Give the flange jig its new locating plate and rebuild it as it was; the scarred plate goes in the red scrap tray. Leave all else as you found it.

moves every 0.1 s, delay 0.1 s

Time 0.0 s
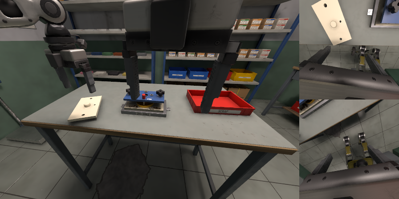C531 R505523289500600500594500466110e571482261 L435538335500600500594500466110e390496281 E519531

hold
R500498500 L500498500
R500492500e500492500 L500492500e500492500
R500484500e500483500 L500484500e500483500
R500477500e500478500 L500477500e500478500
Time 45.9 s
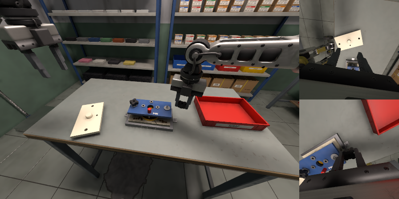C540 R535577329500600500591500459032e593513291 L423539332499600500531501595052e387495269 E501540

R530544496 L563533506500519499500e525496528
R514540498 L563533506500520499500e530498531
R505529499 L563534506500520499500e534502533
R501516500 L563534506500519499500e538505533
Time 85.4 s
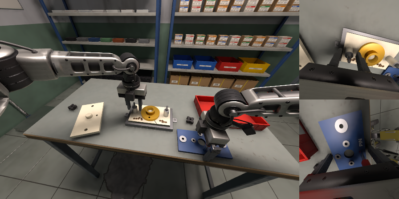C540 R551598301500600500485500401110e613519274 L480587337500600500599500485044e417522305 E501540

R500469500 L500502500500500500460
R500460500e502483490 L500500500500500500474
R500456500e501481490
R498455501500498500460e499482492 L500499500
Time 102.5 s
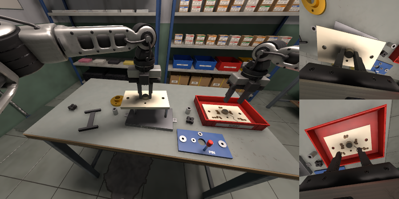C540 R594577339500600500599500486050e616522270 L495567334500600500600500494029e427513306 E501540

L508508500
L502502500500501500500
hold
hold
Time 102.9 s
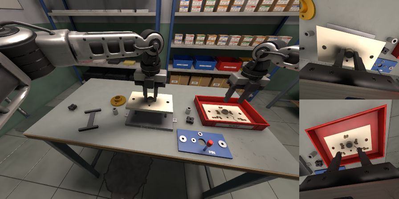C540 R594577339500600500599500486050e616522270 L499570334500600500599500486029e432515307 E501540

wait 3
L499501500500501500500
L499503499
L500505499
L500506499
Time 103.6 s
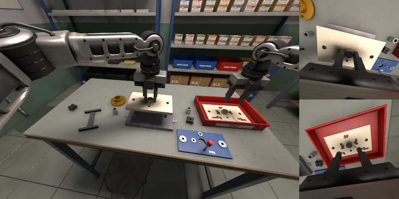C540 R594577339500600500599500486050e616522270 L499571334500600500599500485029e432515307 E501540

L500507500
L500508500
L500510500
L500514500
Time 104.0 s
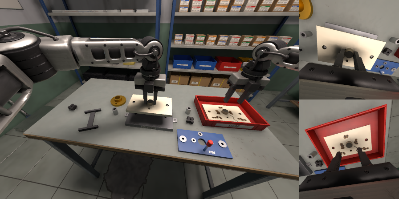C540 R594577339500600500599500486050e616522270 L499575334500600500599500485029e432517307 E501540

L500518500
L500521499
L500523500
L500524500
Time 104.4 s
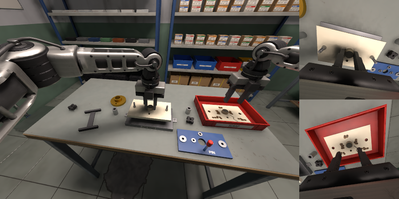C540 R594577339500600500599500486050e616522270 L499583334500600500599500485029e432521308 E501540

L500518500
L500510500
L500504500
L500502500
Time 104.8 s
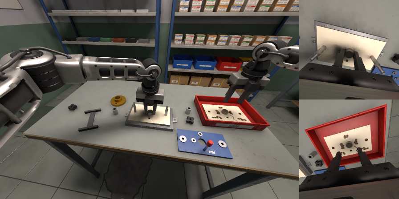C540 R594577339500600500599500486050e616522270 L499590334500600500599500485029e432525309 E501540

hold
hold
R492501501500500500493 L500501500500500500522
R481503501
R465507502e491496513
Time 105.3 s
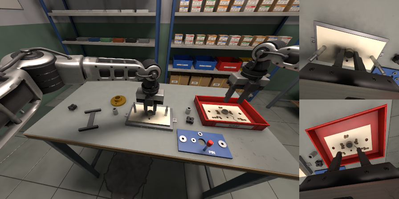C540 R593577339500600500599500486043e616522270 L499591334500600500599500485040e432526309 E501540

R452510504500501500500e485494520 L499499500
R444513504e480498526 L499491500
R441515503 L499481500500500500514
R442513503 L498468502
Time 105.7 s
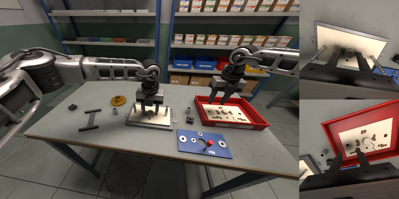C540 R574581340500600500599500485043e610520278 L499590334500600500599500485051e432525309 E501540

R447511503 L492459505
R461508503 L479459514500499500500
R476505502 L466465523500498500500
R488502501 L456478529
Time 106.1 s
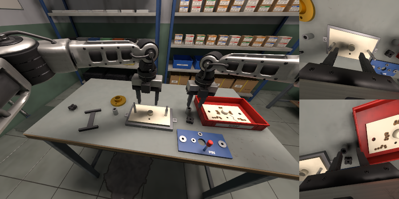C540 R552586342500600500599500485043e600522289 L494574337500600500599500486065e429518307 E501540

L450493533500498500500
L448509535e479506495
L448521534500498501500e483509496
L450533533500498501500
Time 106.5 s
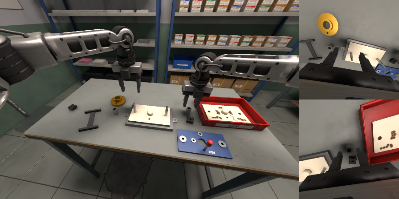C540 R549587342500600500599500485043e598522290 L473570351501600500599499488065e418518304 E501540

L453541531500498500500
L465536524
L478525515
L491512507
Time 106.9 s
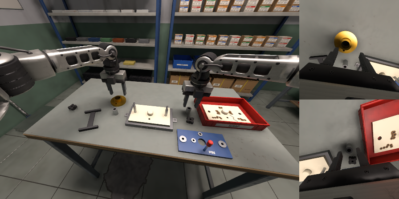C540 R549587342500600500599500485043e598522290 L454585364501600499600499491065e414526304 E501540

L498504502
hold
hold
hold
hold
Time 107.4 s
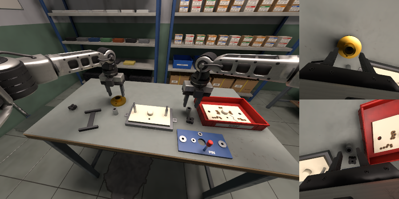C540 R549587342500600500599500485043e598522290 L451588366500600500600500491065e414527304 E501540

hold
L500507500500499500500
L500515500
L500518500
L500515500
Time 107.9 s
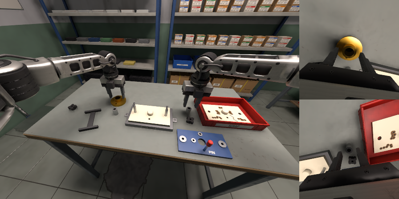C540 R549587342500600500599500485043e598522290 L451592366500600500600500492065e415529304 E501540

L500509500
L500504500500500500460
L500501500500500500460
L500500500500500500460
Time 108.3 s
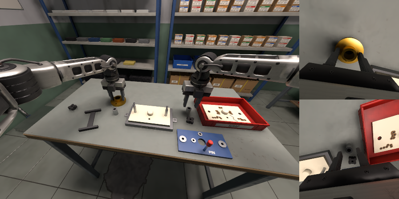C540 R549587342500600500599500485043e598522290 L451596366500600500600500492044e415531305 E501540

L500500500500500500490
L500499500500500500490
L500492500500500500490
L501482499
L507466497
L514454491
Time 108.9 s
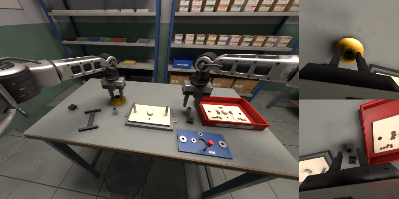C540 R549587342500600500599500485043e598522290 L451593366500600499600500492044e415530304 E501540

L528450482
L539454474
L547463470
L549474468e515483502
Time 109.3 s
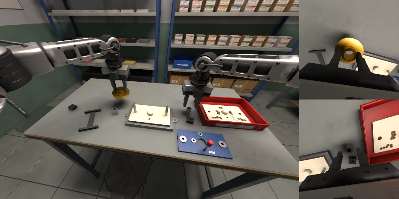C540 R549587342500600500599500485043e598522290 L465572357500600500600500492044e417518304 E501540

L550486467e519488504
L550495467e522492505
L548502468e523496505
L543508471e523500505
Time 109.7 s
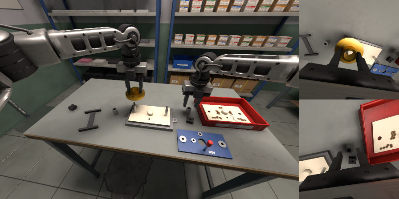C540 R549587342500600500599500485043e598522290 L484567344500600500600500492044e424515305 E501540

L531520479e518507505
L519531488e512514505
L508530495e506514504
L502521499
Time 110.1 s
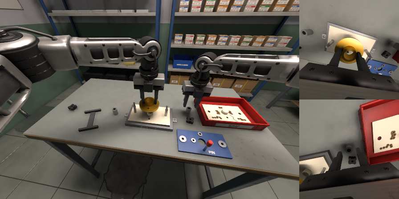C540 R549587342500600500599500485043e598522290 L498576335500600500600500492044e432518308 E501540

L500509499
hold
hold
hold
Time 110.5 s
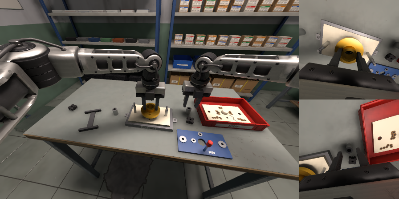C540 R549587342500600500599500485043e598522290 L499583334500600500600500492044e432521308 E501540

hold
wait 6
L499500499
L499503499
L500505499
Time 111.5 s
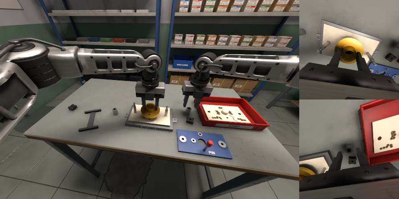C540 R549587342500600500599500485043e598522290 L499583334500600500600500492044e432521308 E501540

L500505500
L500505500
L500506500
L500504500
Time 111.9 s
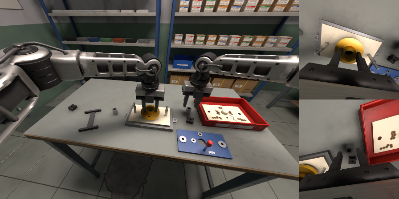C540 R549587342500600500599500485043e598522290 L499587334500600500600500492044e432523308 E501540

L500502500
hold
hold
R500508500 L500500499500500500520
R500516500
